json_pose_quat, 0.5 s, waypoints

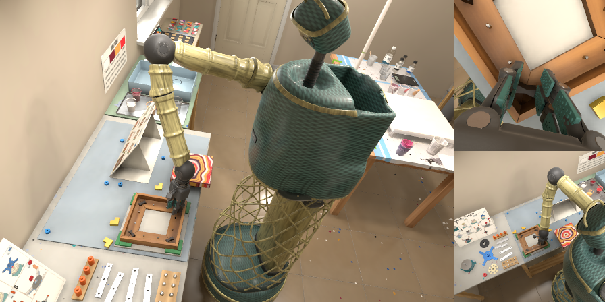R 505 44 860, 14 8 -99, 49 -87 0, 31. Base. Camera 627 905 2067, -25 -69 -68, -97 19 16
{"arm": {"position": [0.505, 0.044, 0.860], "rotation": [0.023, -0.964, -0.255, -0.078], "gripper": 0.031}, "base": [0.000, 0.000, 0.000]}

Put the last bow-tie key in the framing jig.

{"arm": {"position": [0.508, 0.047, 0.856], "rotation": [0.009, -0.966, -0.256, -0.035], "gripper": 0.000}}
